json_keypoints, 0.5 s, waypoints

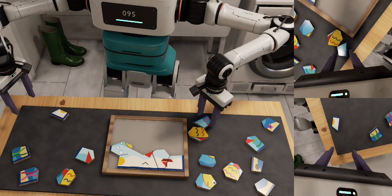R 461 -330 84, 0 0 -100, 97 -25 0, 77. L 368 332 36, 0 0 -100, -65 -76 0, 51. Base. Camera 1047 241 916, -63 -12 -76, -19 98 0
{"right": {"points": [461.5, -330.0, 204.3, 414.2, -317.7, 84.4, 508.5, -341.8, 84.2]}, "left": {"points": [368.0, 331.7, 155.9, 344.7, 304.6, 35.9, 391.4, 358.5, 35.9]}, "base": [0.0, 0.0, 0.000]}

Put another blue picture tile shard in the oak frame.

{"left": {"points": [367.8, 331.7, 146.9, 350.6, 311.4, 26.9, 385.5, 351.7, 26.9]}}
